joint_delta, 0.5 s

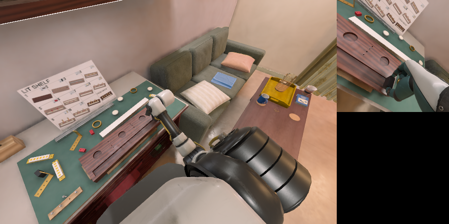R joints 9 9 108 13 -86 -7, 458 -256 89, -10 -2 -99, 98 18 -11, 18, tips 15 24 124, 15 69 125, 6 45 62, -10 43 56, -22 42 51. Torso joints 416. Base. Head -38 52. Camera 53 -50 711, 48 -38 -79, -61 -79 0

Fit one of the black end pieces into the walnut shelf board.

R505503486504500501485t500509498i501491498m500499501r500500500l500500500 B500500500 E500500
